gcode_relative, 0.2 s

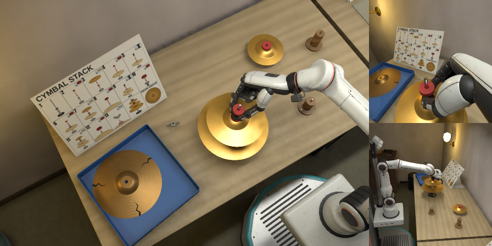R 536 186 232, -11 60 -79, 98 22 3, 4, tips 22 47 177, 23 81 178, 9 64 90, -14 61 80, -31 59 73. Camera 253 585 1335, 29 -20 -94, -55 -83 0

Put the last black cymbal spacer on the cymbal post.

G91 G1 X0.0 Y0.0 Z0.0 A0.0 B0.0 C0.0 S0.0
M100 (thumb) -0.2 -3.1 1.3
M100 (index) -0.4 3.3 1.7
M100 (ring) 0.5 -0.3 1.0
